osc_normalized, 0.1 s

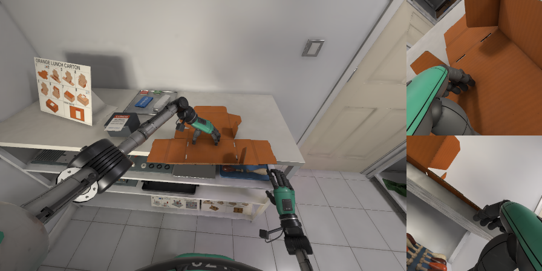R 418 -260 836, 87 7 -49, 48 5 87, 90, tips 15 -5 124, 21 100 126, 4 99 126, -12 100 122, -28 98 106. L 564 24 916, 0 -1 -100, -2 100 -1, 90, tips 15 6 124, 21 -99 125, 4 -98 124, -12 -100 122, -28 -98 106. Base. Head 3 43. Camera 91 5 1427, 71 4 -70, 6 -100 0

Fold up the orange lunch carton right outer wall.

[0.014, -0.001, 0.076, 0.000, 0.000, 0.000, -0.87, 0.000, 0.000, 0.000, 0.000, 0.000, 0.000, 0.000, 0.000, 0.000, 0.000, 0.000, 0.000, 0.000, 0.000, 0.000, 0.000, 0.000, 0.000, 0.000, 0.000, 0.000, -0.86, 0.000, 0.000, 0.000, 0.000, 0.000, 0.000, 0.000, 0.000, 0.000, 0.000, 0.000, 0.000, 0.000, 0.000, 0.000, 0.000, 0.000, 0.000, 0.000, 0.000]
